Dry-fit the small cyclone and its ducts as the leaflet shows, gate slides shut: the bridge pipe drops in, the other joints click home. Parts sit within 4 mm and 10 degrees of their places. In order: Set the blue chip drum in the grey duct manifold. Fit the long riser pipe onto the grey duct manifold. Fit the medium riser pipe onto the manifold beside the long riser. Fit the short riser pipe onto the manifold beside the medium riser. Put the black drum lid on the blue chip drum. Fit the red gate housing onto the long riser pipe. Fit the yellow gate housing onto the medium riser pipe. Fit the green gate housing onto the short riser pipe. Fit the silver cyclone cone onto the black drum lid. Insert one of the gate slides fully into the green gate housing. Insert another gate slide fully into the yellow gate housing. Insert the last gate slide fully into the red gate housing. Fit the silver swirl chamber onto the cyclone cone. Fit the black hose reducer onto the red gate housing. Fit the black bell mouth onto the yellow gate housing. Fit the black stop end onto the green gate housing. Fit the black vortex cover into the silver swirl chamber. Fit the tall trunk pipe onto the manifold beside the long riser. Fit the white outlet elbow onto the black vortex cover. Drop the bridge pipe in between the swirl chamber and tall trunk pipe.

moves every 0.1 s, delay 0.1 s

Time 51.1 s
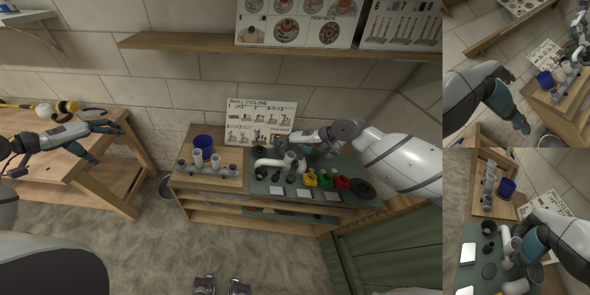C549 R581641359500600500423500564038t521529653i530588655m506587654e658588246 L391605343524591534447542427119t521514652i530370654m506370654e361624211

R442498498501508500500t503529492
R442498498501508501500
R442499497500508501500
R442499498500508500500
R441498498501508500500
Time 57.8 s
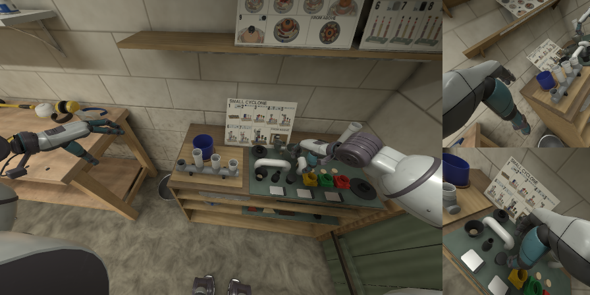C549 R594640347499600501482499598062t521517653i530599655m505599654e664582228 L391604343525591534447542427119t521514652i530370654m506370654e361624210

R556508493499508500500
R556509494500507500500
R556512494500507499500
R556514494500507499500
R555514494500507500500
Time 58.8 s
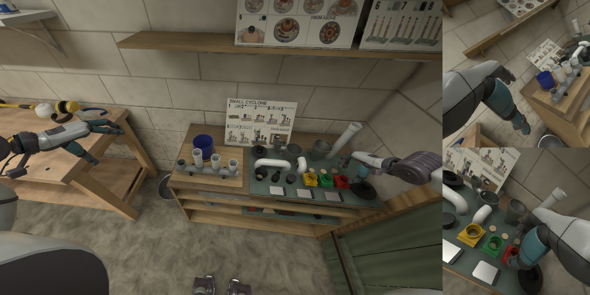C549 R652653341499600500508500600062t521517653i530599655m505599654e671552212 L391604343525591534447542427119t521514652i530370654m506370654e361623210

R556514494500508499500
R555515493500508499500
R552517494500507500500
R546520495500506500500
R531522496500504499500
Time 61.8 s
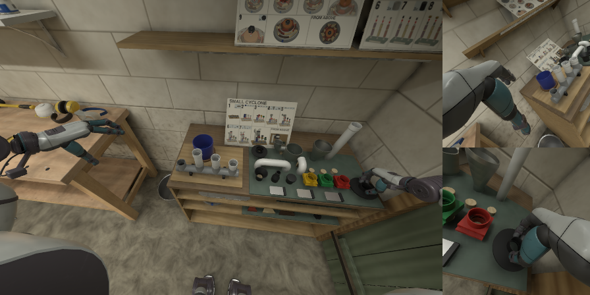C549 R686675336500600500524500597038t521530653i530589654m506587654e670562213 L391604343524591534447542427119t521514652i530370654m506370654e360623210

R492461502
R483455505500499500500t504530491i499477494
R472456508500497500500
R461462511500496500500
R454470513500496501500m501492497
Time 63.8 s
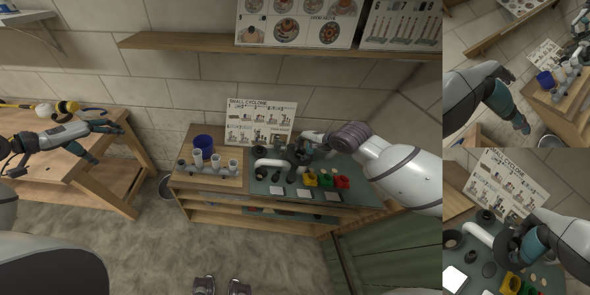C549 R593640362500600500495500600038t521529653i530589655m506587654e659590237 L391604343524591534447542427119t521514652i530370654m506370654e360623211

R445498516500495500500e473529538
R445497516500495500500e472526538
R445501515500495500500e470524538
R445499516500495500500e469521537
R445498516500495500500e467518537
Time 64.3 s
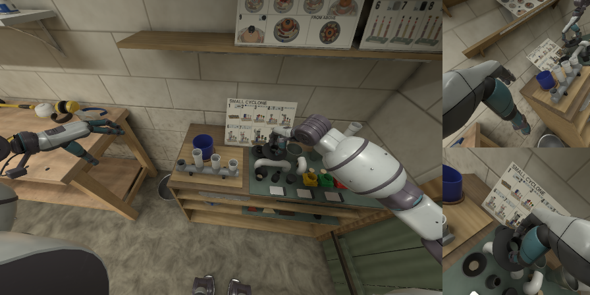C549 R564639370500600500487500599038t522529653i530589655m506587653e645605257 L391604343524591534447542427119t521514652i530370654m506370654e360623210

R444498515500495501500e465517537
R445499515501496500500e464515536
R445498515501495500500
R445497516501495500500
R445499516500495501500
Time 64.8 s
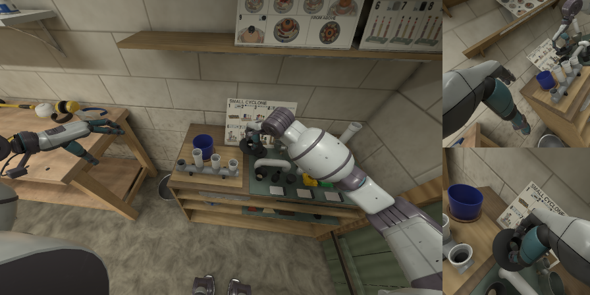C549 R535639378500600500478500598038t522529653i530589655m506587653e627613276 L391604343524591534447542427119t521514652i530370654m506370654e360623211

R445499516500495501500
R445498515500495500500
R445498515501495500500e460501531
R445498515501495500500e459499529
R445498515501495500500e458498527
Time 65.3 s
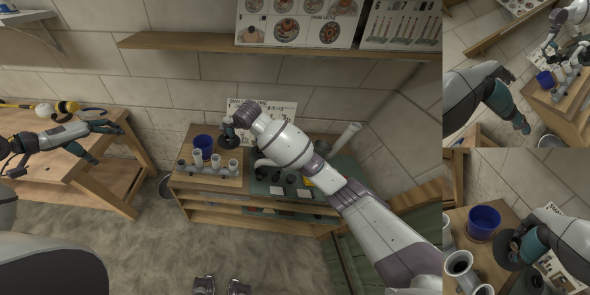C549 R507638386500600500469500595038t522529653i530589655m506587653e605616293 L391604343524591534447542427119t521514652i530370654m506370654e360623210

R445497516501495501500e456497525
R445500515500496501500e456496523
R448503514500496500500
R453506513501496500500
R469514509501497501500
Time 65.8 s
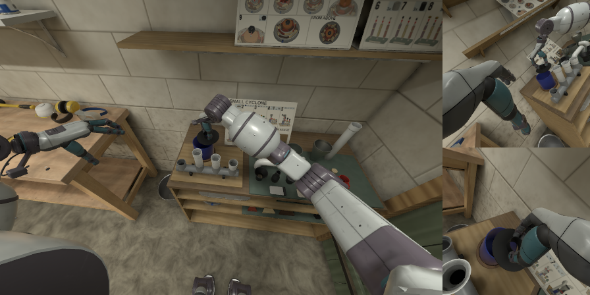C549 R479638395501600499462501592038t522529653i530589655m506587653e582615306 L391604343524591534447542427119t521514652i530370654m506370654e361623211

R486519504
R498515501
hold
R501500500
hold
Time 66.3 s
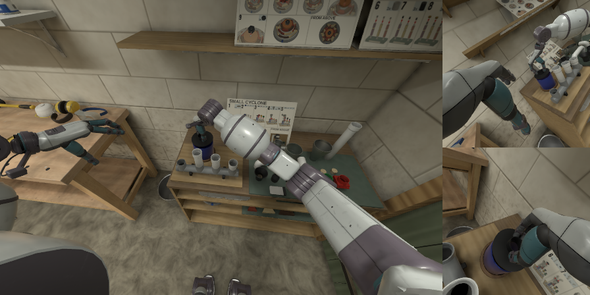C549 R472644396500600500460500592038t522529653i530589655m506587653e575616307 L391604343524591534447542427119t521514652i530370654m506370654e360623211

hold
hold
R502503500499500501500
R503506500499500502500
R502508500499500502500
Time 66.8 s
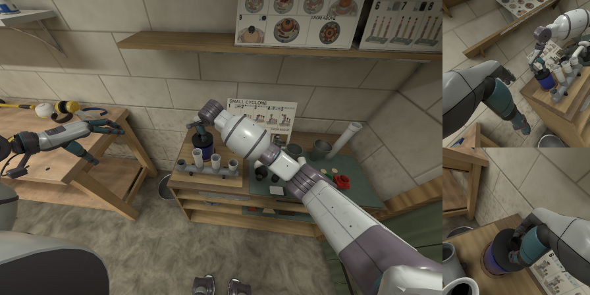C549 R473645396499600499460500592038t522529653i530589655m506587653e575616307 L391604343525591534447542427119t521514652i530370654m506370654e361624211

R501507500499500502500
R500507500
R500507500
R500508500
R500510500
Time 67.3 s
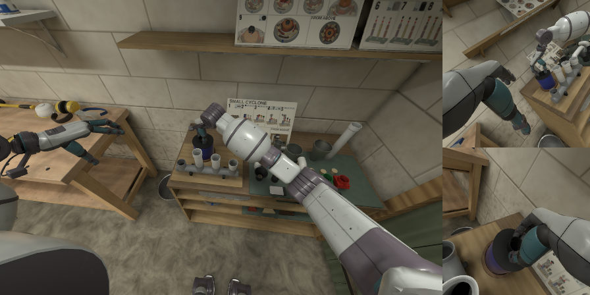C549 R473649396497600498460500592038t522529653i530589655m506587653e576618305 L391604343525591534447542427119t521514652i530370654m506370654e361623211

R500513500t503531490i499476493m500492498
R500516500
R501516500t503533490m501491498
Rt503534489
Rt503535489
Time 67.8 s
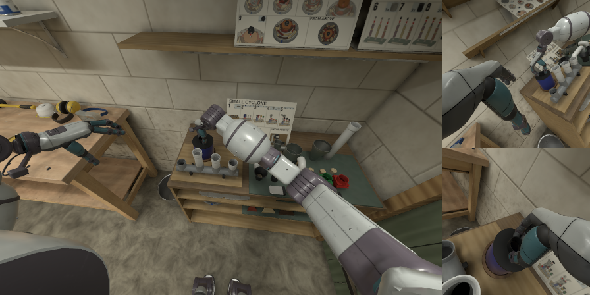C549 R472650397496600499460499592037t522529652i529588654m505586653e576619306 L391605343524591534447542427119t521514652i530370654m506370654e361624212

hold
R501514500i500476493
R501509501
R501503501
R501498500
R501493500e502494504
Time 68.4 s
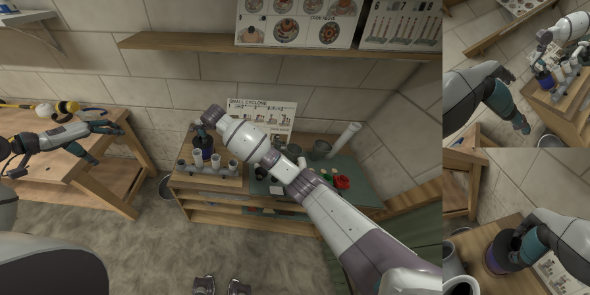C549 R473649396496600499460500592037t522529653i530588654m506586653e576619305 L391605343524591534447542427119t521514652i530370654m506370654e361623211

R500493500e502493504
hold
Rt505533490i499477494
hold
hold
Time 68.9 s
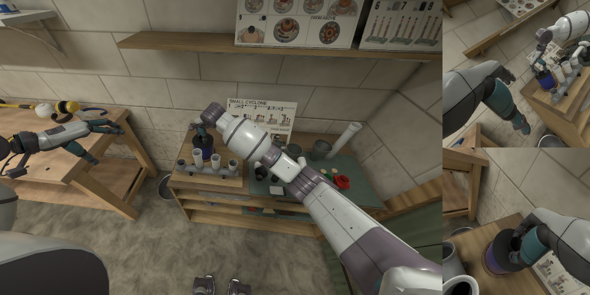C549 R473647396497600499460500592038t521529653i531588654m506587654e576618306 L391604343525591534447542427119t521514652i530370654m506370654e360623211

R500500500t504531491i499478494
hold
Rt504530491m500491497
Ri499479494
R500504500m500492497
R500507500t503524494i499483496m501493498
R500507499t501509498i499494499m500497499
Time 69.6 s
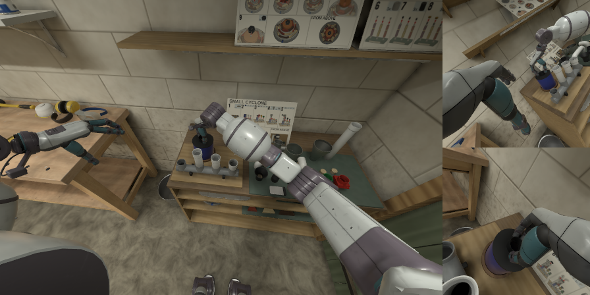C549 R473648396497600499460500592038t521529653i531588654m505587654e576618306 L391604343525591534447542427119t521514652i530370654m506370654e361624211

Rt500499500i500501500m500501500
hold
Ri500501500m500501500
Rt500500499m500501500
Rt500498500i500502500m500503500
Rt500493500i500506500m500507500
Rt500490501i499510500m500509501
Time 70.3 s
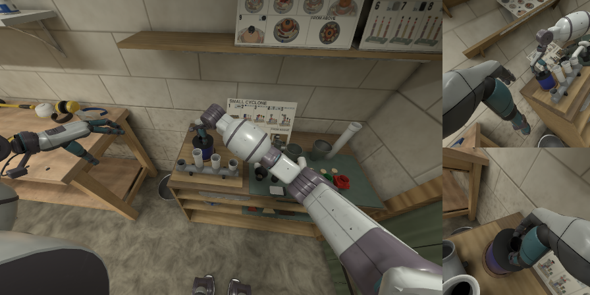C549 R473649396497600499460500592043t521526652i531591655m505589654e576618305 L391604343525591534447542427119t521514652i530370654m506370654e361624211

Rt500493501i499507500
Ri499502500
Ri500498500m501503500
R500499501i500499500m501503500
R500490501t500499500m501504500
R502479500i500501500m500502500
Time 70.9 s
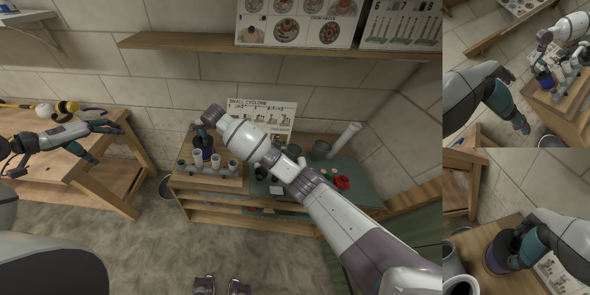C549 R473649396497600499460500592060t521517654i530598655m506598654e576618305 L391604343525591534447542427119t521514652i530370654m506370654e361624211

R515473495m499500500
R531475491500499500500
R546486487m500499500
R554497485499499500500e547500481
R558505483499499499500e550500476
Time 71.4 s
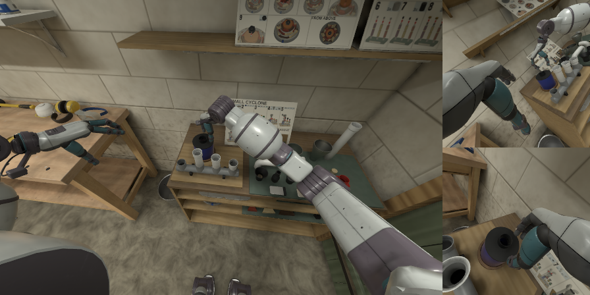C549 R484638393497600499459499591062t521517654i530599655m505600654e586616304 L391605343525591534447542427119t521514652i530370654m506370654e361624211

R558505484e550499474
R556505484499499500500
R556507483499498500500
R557505484
R557506484500499499500
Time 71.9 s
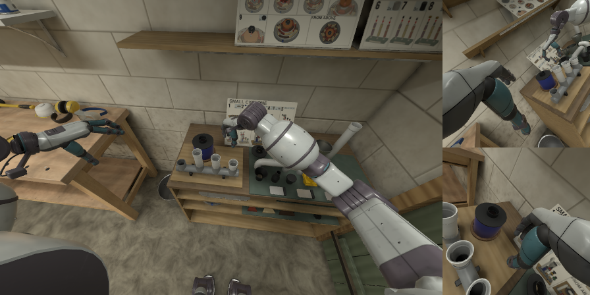C549 R513640384497600499457500590062t521517654i530599655m506599654e611616289 L391604343525591534447542427119t521514652i530370654m506370654e361624210

R557506484
R556506484499499500500
R556505484499498500500e541482465
R556505484
R557505484500499499500
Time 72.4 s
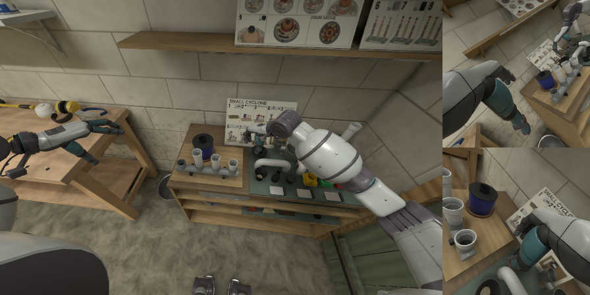C549 R542643376498600499455500589062t521517654i530599655m506599654e633610271 L391604343525591534447542427119t521514652i530370654m506370654e361624210

R556506484
R556505484500499500500
R556504484500499500500
R556506484
R556505484499499499500
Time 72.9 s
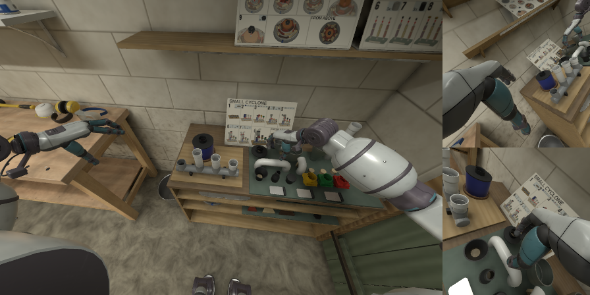C549 R572646368498600500454499589062t521517654i530599655m506599654e651599251 L391604343525591534447542427119t521514652i530370654m506370654e361624211

R556505484499498499500
R556505484500498500500
R556506484
R556505484500499500500e517467473
R556505484
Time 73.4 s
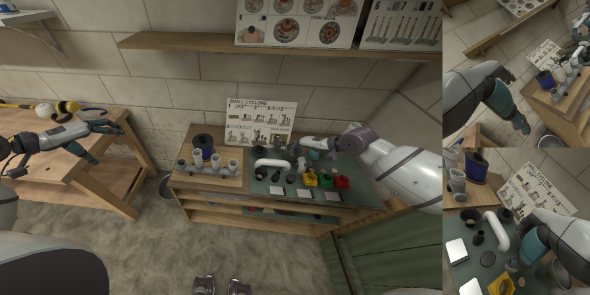C549 R601649359499600500451500587062t521517654i530599655m506599654e662585234 L391605343525591534447542427119t521514652i530370654m506370654e361624211

R556505484500499499500
R556505484
R556505484500499500500
R556505484500499500500
R556505484
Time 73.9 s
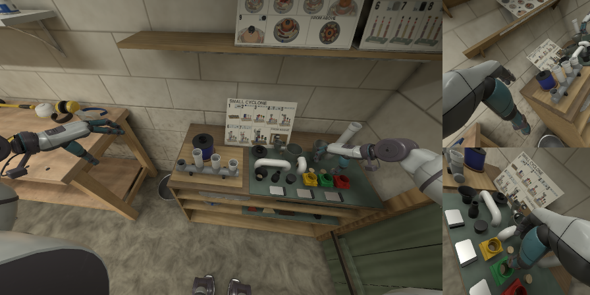C549 R630651351499600500450499586062t521517654i530599655m506599654e668569222 L391604343525591534447542427119t521514652i530370654m506370654e361624211

R554507484499499499500
R549510486
R534516490500499500500
R518521495
R505516498
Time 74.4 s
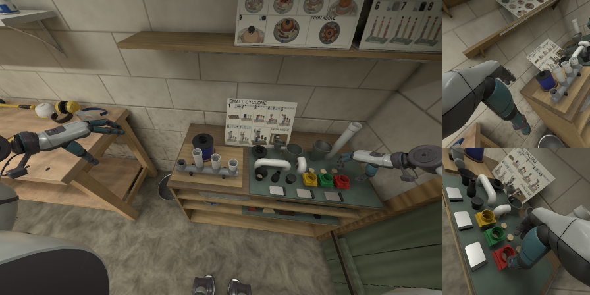C549 R656656344500600500448499586062t521517654i530599655m506599654e670564217 L391604343525591534447542427119t521514652i530370654m506370654e361624211

R501506500
hold
hold
R499505498
R499511497
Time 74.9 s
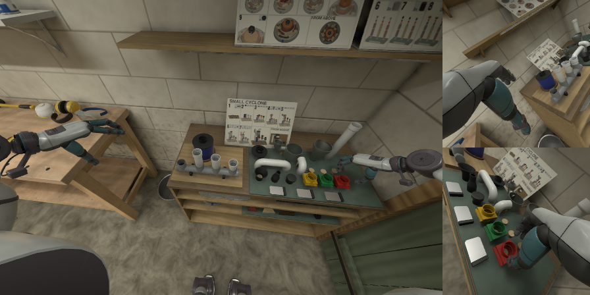C549 R657660343500600500448500586062t521517654i530599655m506599654e669566218 L391604343525591534447542427119t521514652i530370654m506370654e361624211

R499516498
R499516499t500502500i500498500m500498500
R499515500t500505500i500495500m500495500
R500512500t500509500i500491500m500492500
R500507500t500511500i500490500m500490500
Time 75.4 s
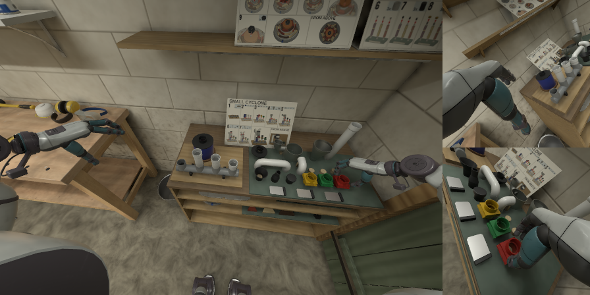C549 R657667342500600500448500586058t521518654i530597655m506597654e668570218 L391604343525591534447542427119t521514652i530370654m506370654e361623211

R500503499t500502500i500499500m500498500
Rt501509498i500494499m500497499
Rt502521495i500486497m500494498
Rt503535490i499476494m500488497
Rt503534489i499475493m500489497
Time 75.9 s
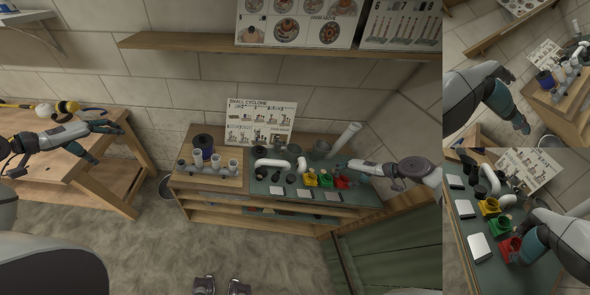C549 R657669342500600500448500586040t521529653i530589655m506589654e668571218 L391604343525591534447542427119t521514652i530370654m506370654e361623211

Rt504535489i499474493m500489497
Rm501489497
R500499500
R500491500t503529491i500478494m501491497
R500481500t502523494i500482496m500493498
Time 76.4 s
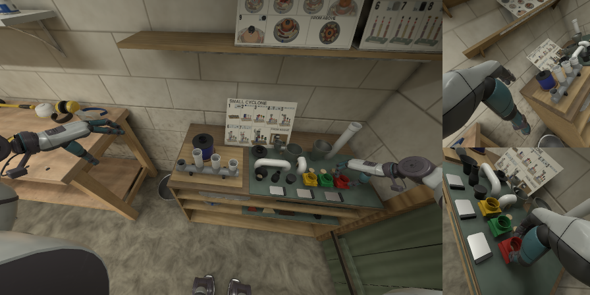C549 R657669342500600500448500586038t521529653i530588655m506587654e668571218 L391604343525591534447542427119t521514652i530370654m506370654e361623211

R498469501t502522494i499483496m500494498
R495461501t502523494m500493498
R487454502t503526493i499481495
R478454502t503530491i500478494m501491497
R466460503t503532490i500476493m501490497
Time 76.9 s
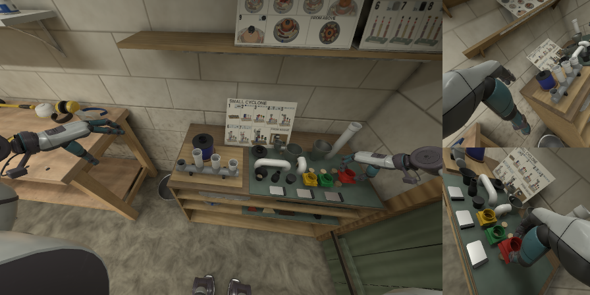C549 R654653343500600501448500586038t521529653i530589655m505587654e670560216 L391604343524591534447542427119t521514652i530370654m506370654e360624211

R457468504
R451478505
R447485506
R445490506e498514511
R446491506e497517513
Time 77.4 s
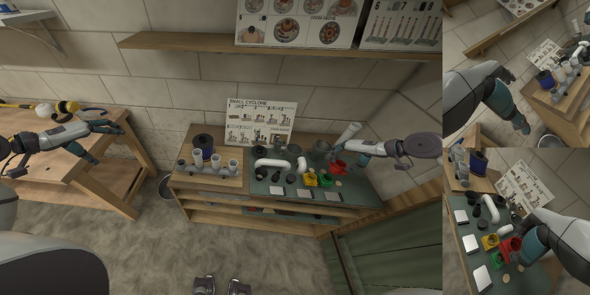C549 R632638345500600500448500586038t521529653i531588655m506587654e671557216 L391605343524591534447542427119t521514652i530370654m506370654e361623211

R445491506e496521515
R445492505
R445493505t504531491i499478494
R446491506
R445491506
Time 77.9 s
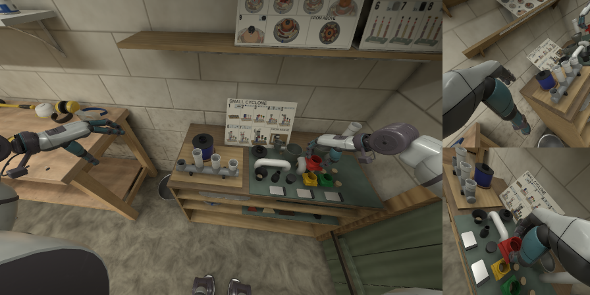C549 R604633348500600500448500586038t521529653i531588655m506587654e668569225 L391605343524591534447542427119t521514652i530370654m506370654e361623211

R445491506t504530491m500491497
R445491506
R445491505
R445492505
R445491506t503529491
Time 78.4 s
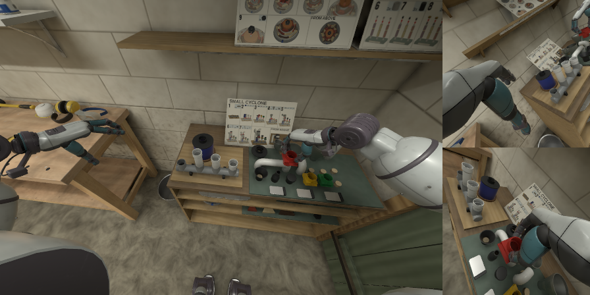C549 R575629350500600500448500585038t522529653i531588655m506587654e661586240 L391605343524591534447542427119t521514652i530370654m506370654e360623211

R445491506
R445491506
R445492505
R445492505
R445491505e465517543
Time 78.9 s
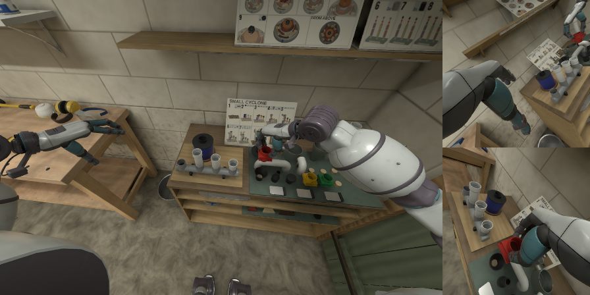C549 R546624353500600500448500585038t521529653i531588655m506587654e646601261 L391605343524591534447542427119t521514652i530370654m506370654e360623211

R445490506e462514543
R445491506e460513542
R445491506e457511540
R445492505e456510539
R445490505e454507537
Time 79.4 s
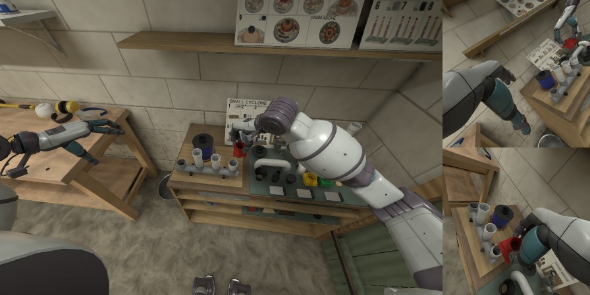C549 R518620356500600500448500585038t521529653i531588655m506587654e625608283 L391605343524591534447542427119t521514652i530370654m506370654e360623210

R445492505e453505535
R445490505e452502533
R445491505e451500530
R445492505e451499528
R447495505e453499524
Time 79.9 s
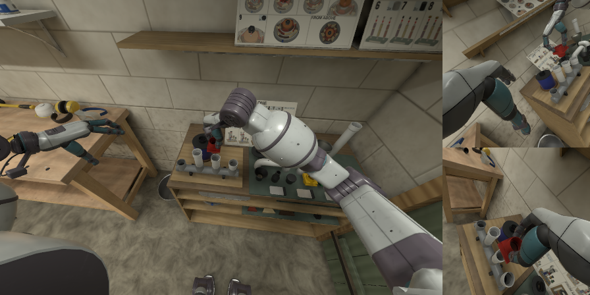C549 R489615359501600500448500585038t521529653i531588655m506587654e601610301 L391604343524591534447542427119t521514652i530370654m506370654e360623210

R453502505e459501517
R469510503e475504506
R486516501e491507497
R498514499
hold
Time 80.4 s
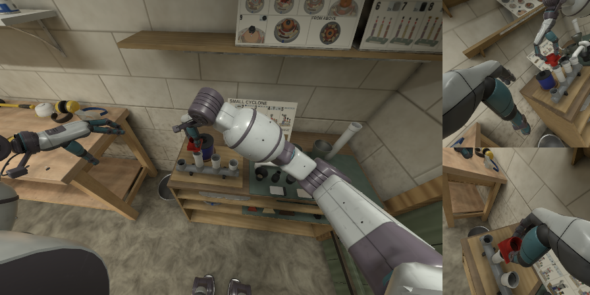C549 R469617361501600500448500585038t521529653i531588655m506587654e584611308 L391605343525591534447542427119t521514652i530370654m506370654e361623211

hold
hold
R501505501500500501500
R503508502501500502500
R503510501
